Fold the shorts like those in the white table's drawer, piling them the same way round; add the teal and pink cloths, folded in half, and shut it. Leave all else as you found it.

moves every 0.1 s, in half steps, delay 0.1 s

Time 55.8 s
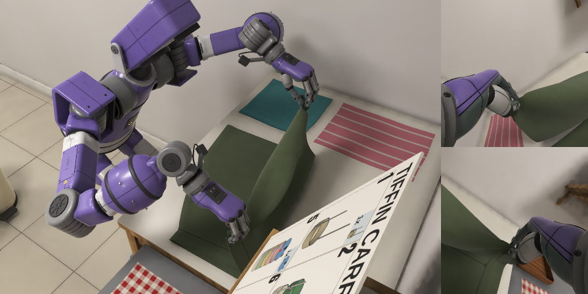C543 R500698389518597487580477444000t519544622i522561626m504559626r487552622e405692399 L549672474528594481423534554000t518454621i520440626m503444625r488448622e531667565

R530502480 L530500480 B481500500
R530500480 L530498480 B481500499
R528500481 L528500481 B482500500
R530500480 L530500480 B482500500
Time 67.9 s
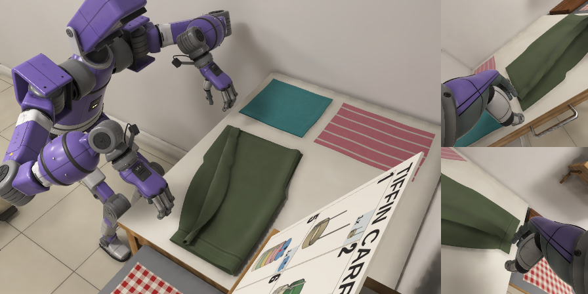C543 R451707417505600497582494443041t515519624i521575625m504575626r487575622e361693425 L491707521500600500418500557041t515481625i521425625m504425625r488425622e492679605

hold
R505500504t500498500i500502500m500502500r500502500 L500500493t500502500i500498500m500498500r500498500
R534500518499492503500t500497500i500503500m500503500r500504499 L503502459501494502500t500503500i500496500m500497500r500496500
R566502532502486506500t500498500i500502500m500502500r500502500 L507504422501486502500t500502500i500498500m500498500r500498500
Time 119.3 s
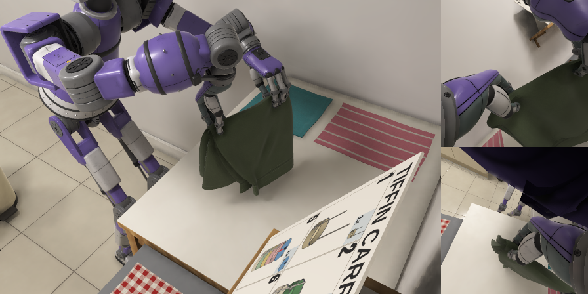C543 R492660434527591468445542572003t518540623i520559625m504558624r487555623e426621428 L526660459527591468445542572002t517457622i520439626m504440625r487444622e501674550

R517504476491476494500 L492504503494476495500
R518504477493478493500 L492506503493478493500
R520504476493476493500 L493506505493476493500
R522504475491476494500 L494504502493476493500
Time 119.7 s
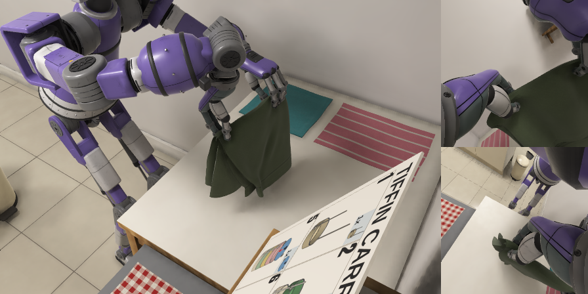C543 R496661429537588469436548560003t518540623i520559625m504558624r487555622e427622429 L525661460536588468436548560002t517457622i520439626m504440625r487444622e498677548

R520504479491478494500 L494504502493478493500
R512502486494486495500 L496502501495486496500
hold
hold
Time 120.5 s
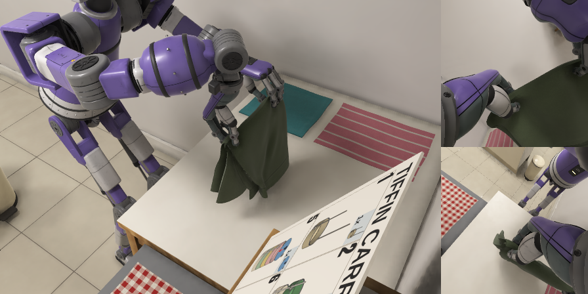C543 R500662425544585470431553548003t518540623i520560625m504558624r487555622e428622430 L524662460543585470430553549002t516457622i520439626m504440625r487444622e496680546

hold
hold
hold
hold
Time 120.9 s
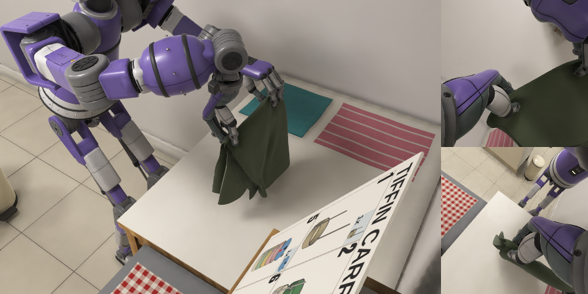C543 R500662425544585469431553548003t518540623i520560625m504558624r487555622e428622429 L524662460543585470430553549002t516457622i520439626m504440625r487444622e496680546

hold
hold
hold
hold
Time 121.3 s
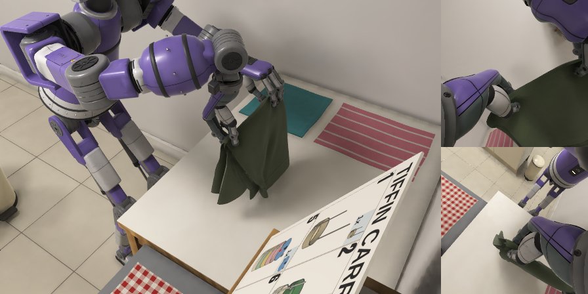C543 R500662425544585470431553548003t518540623i520560625m504558624r487555622e428622429 L524662460543585470430553549002t516457622i520439626m504440625r487444622e496680546

hold
hold
hold
hold
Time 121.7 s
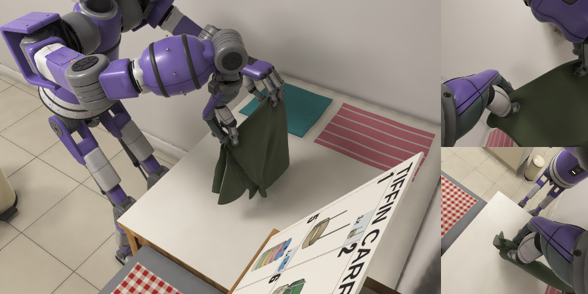C543 R500662425544585470431553548003t518540623i520560625m504558624r487555622e428622429 L524662460543585470430553549002t516457622i520439626m504440625r487444622e496680546

hold
hold
hold
hold
hold
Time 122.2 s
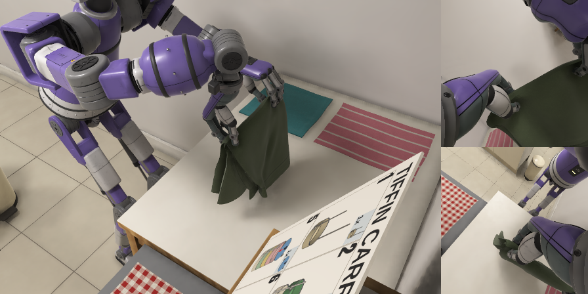C543 R500662425544585470431553548003t518540623i520560625m504558624r487555622e428622429 L524662460543585470430553549002t516457622i520439626m504440625r487444622e496680546

hold
hold
R490506507 L490506507
R482514513499500498500 L482514513499500498500
R477520516 L477520516
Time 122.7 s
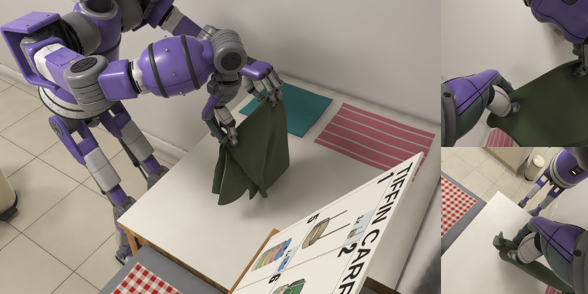C543 R499663426544584469431553548003t518540623i520560625m504558624r487555622e427622429 L523663461543585470431553549002t516457622i520439626m504440625r487444622e496680546

R477520516499500498500e472502481 L477520519498498497500
R475522517499500498500e475504481 L477522519
R474522518 L475522520
R472524519500500497500 L474524518499500498500
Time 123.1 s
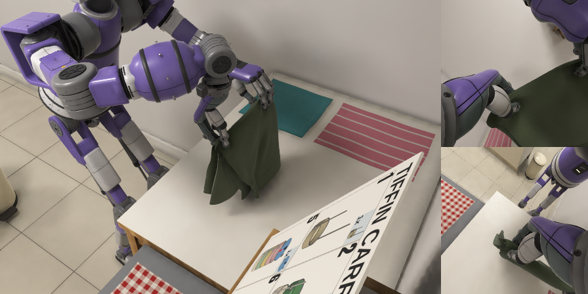C543 R494667429545583468432555548003t518540623i520559625m504558624r487555622e422624425 L519667464545584469431554548002t516457622i520439626m504440625r487444622e494685550

R472524519 L472524519
R470528521499500498500 L470528521499500498500
R469528522 L467528523499500498500
R466532524 L466532524
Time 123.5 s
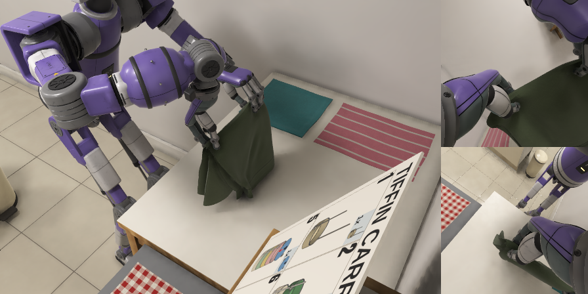C543 R488673434547582468433557547003t518540623i520559625m504558624r487555622e417627421 L513672468546583468432556547002t516457622i520439626m504440625r487444622e491690554

R464534525 L464534525499500498500
R462536526499500498500 L462538526e483520531
R462536526 L462536526e484518533
R461540527 L461538527499500498500
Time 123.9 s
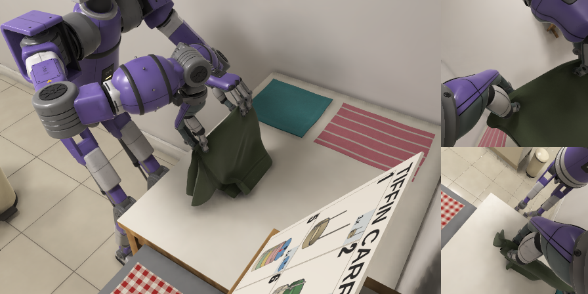C543 R481680439547582467433558547003t518540623i520559625m504558624r487555622e412630418 L505680474547582467433557547002t516457622i520439626m504440625r487444622e487695561

R459540526 L461538527
R459540529500498500500e476512490 L459540526
R461540527499500498500 L461540527
R462538526 L461540527499500498500
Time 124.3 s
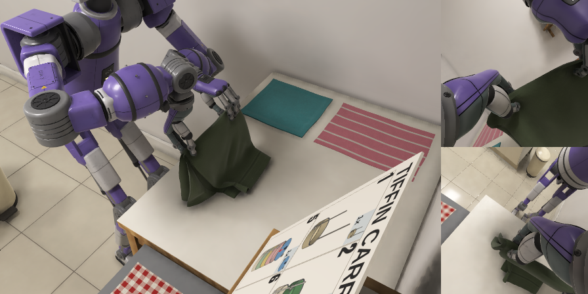C543 R473687444548581467433558547003t518540623i520559625m504558624r487555622e407634415 L498687479547582467433558547002t516457622i520439626m504440625r487444622e482699568

R462540526499500498500 L462540526
R466538524 L466538524499500498500e480512534
R466540524499500498500 L466540524499500498500e479510536
R466540524499500498500 L466542524498500497500e475510537
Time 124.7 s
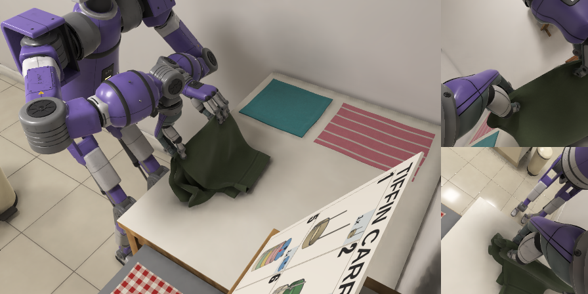C543 R465696450549580466434560546003t518540623i520559625m504558624r487555622e403638414 L489696485548581466434559546002t516457622i520439626m504440625r487444622e476703576

R467538523499500496500 L467540523e472508537
R467542523499500496500 L467540523498500497500e474506535
R467540523498500497500 L467540523e475504534
R469540522 L469542522498500497500e476504532
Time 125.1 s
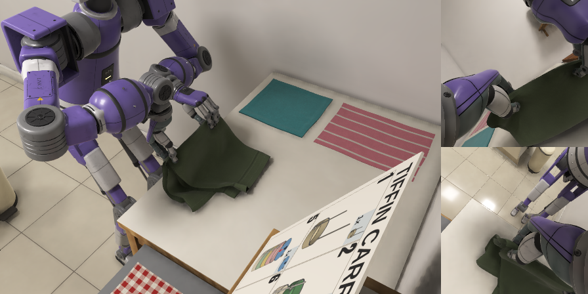C543 R458705454551578465436562545003t518540623i520559625m504558624r487555622e400642413 L482704489550579465435561545002t516457622i520439626m504440625r487444622e471704584

R470538521498500497500 L469540522498500497500e477502530
R472536519498500497500 L472536519498500497500
R474534518498500497500 L474534518498500497500
R475532517498500497500 L477532516498500497500
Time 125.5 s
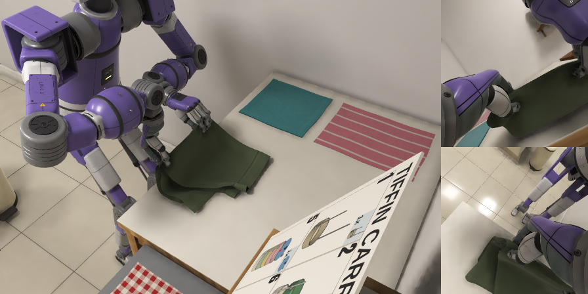C543 R452712459553577463437564544003t518540623i520559625m504558624r487555622e399647414 L476712494552577463437564544002t516457622i520439626m504440625r487444622e466705590

R477530516497500495500 L477530516497500495500
R479528515497498495500 L479530515497500495500
R480526514497498495500 L480528514497500495500
R480526514497500495500 L482526513497500495500
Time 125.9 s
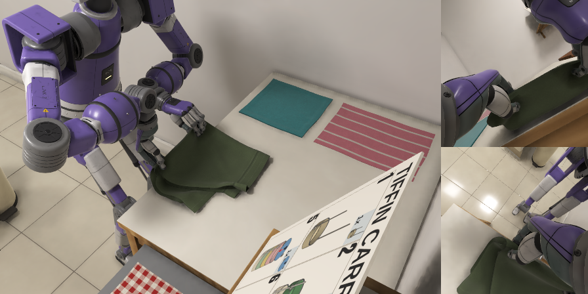C543 R448718462555574462439567542003t518540623i520559625m504558624r487555622e398651414 L472718497554575462439567543002t517457622i520439626m504440625r487444622e462705595

R482524513497500495500 L482524513497500495500
R484524511497500495500i500482493 L484522511497498495500r501502500e493500505
R487520509 L487520509
R492512506499500498500 L492512506499500498500
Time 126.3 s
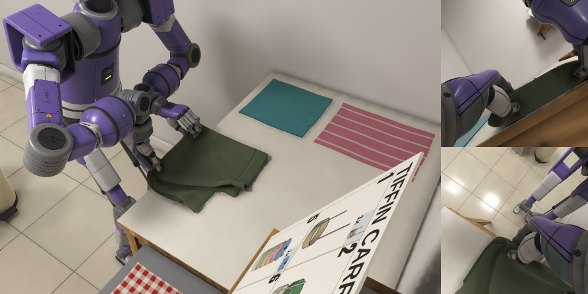C543 R444724464558571460442570541003t518540623i521559625m504558624r487555622e397656415 L468723499557572460441570541002t517457622i520439626m504440625r487444622e460705597

R497504502 L497504502
hold
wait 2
R502500499 L502500499 B499500500
R502500496 L502500496 B497501500
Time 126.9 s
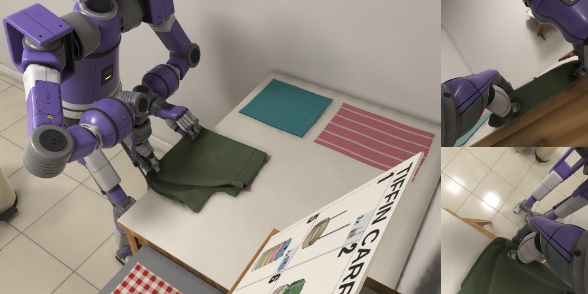C543 R443725465558571460442571541003t519540623i522559625m504558624r487555622e397657415 L468724500558571460442570541002t517457622i520439626m504440625r488444622e460705597

R504500492 L504500492 B496502500
R505500489 L506500491 B494503500
R508500487 L508498487 B493503500
R510498483 L509498484499500498500 B491504500
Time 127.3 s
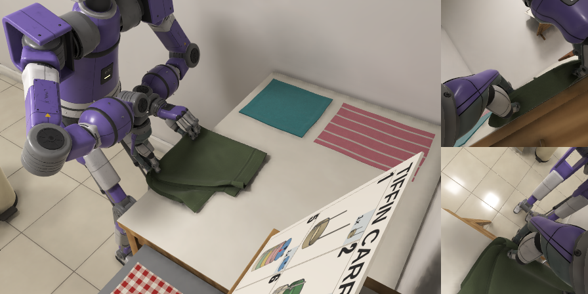C543 R443725465558571460442571541003t519540623i522559625m504558624r487555622e395657416 L468724500557571460441570541002t517457622i520439626m504440625r488444622e459705598

R511498480 L512498482 B490504500
R512500479 L513500481 B489505500
R514500478 L514500478 B488506500
R516500474499500498500 L514500475 B487506499
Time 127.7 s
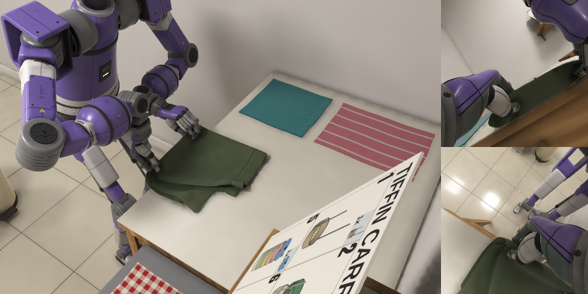C543 R443724465558571460442571541003t519540623i522559625m504558624r487555622e391655419 L468724500558571460442571541002t517457622i520439626m504440625r488444622e457706598

R516500474 L516500474 B486506499
R515500472e495486496 L515500472 B485506500
R517500471 L515500472 B485507500
R518500473 L518498473 B485507500
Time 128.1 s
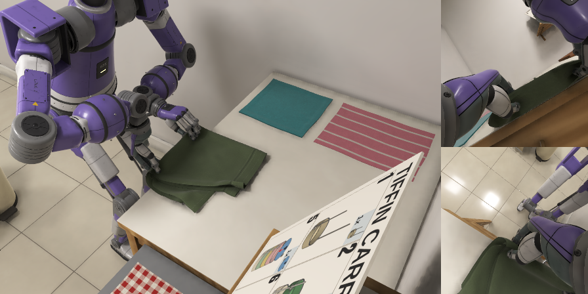C543 R443725465558570460442571541003t519540623i522559625m504558624r487555622e386653424 L468724499558571460442571541002t517457622i520439626m504440625r488444622e455707599

R518500473 L519498472e511502473 B484507500
R517498471 L517500471e512502472 B484507500
R517498471 L515500472 B485507500
R518500473 L516500474 B485507500
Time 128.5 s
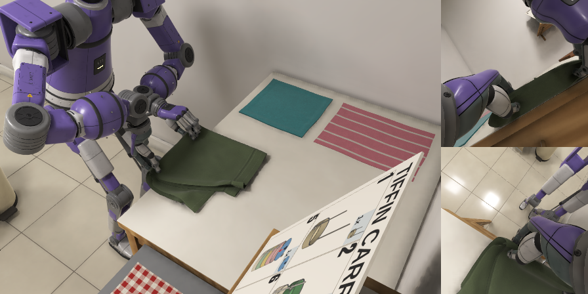C543 R443724465559570460442571541003t519540623i522559625m504558624r487555622e381651430 L468724500558571460442571541002t517457622i520439626m504440625r488444622e453708600

R518500473 L518498473 B486507500
R516500474 L516500474 B486506499
R514500475 L513498476 B487506499
R514500478 L512500479 B488505500
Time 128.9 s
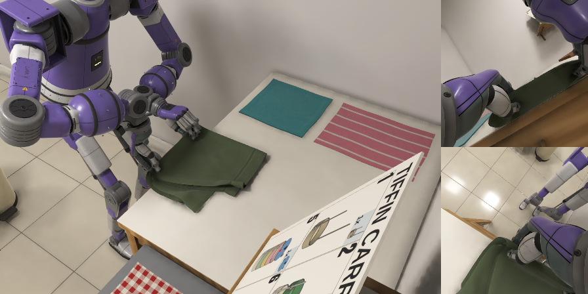C543 R443724465558570460442571541003t519540623i522559625m504558624r487555622e377650435 L468724500558571460442571541002t517457622i520439626m504440625r488444622e451709601

R511500480 L512500482 B490505500
R512500482 L512500482 B491504500
R509500484 L510500486 B492504500
R506500488 L506500488 B493503500
